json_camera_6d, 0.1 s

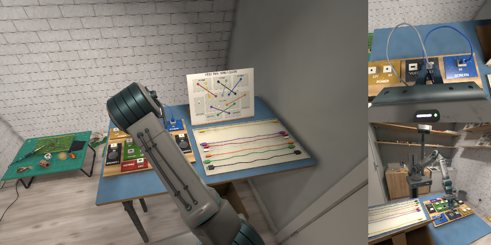R -173 -22 965, -9 23 97, 98 -14 13, 15. Base. Head -16 43. Camera 1549, 0 -73 -68
{"arm": {"position": [-0.173, -0.022, 0.965], "rotation": [-0.164, -0.964, 0.209, 0.982, -0.139, 0.127], "gripper": 0.015}, "base": [0.000, 0.000, 0.000], "head": [-0.281, 0.747]}

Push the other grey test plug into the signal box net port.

{"arm": {"position": [-0.175, -0.016, 0.984], "rotation": [-0.159, -0.966, 0.203, 0.983, -0.134, 0.128], "gripper": 0.000}, "base": [0.000, 0.000, 0.000], "head": [-0.281, 0.747]}
